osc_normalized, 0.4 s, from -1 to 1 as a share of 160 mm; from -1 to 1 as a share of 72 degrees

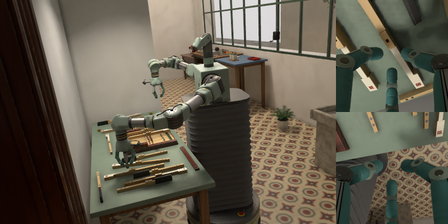R 370 -331 221, 0 0 -100, -53 -85 0, 32, tips 0 -24 147, 20 12 147, -21 12 146. L 593 402 61, 0 0 -100, -15 99 0, 32, tips 0 24 147, 21 -12 146, -21 -12 147. Base. Camera 395 1760 771, -4 -95 -31, -99 8 -12

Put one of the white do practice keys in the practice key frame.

[0.000, 0.000, 0.000, 0.000, 0.000, 0.000, 0.55, 0.000, 0.000, 0.000, 0.000, 0.000, 0.000, 0.000, 0.000, 0.000, -0.001, -0.005, -0.201, 0.000, 0.000, 0.000, 0.55, 0.000, 0.000, 0.000, 0.000, 0.000, 0.000, 0.000, 0.000, 0.000, 0.000, 0.000, 0.000]
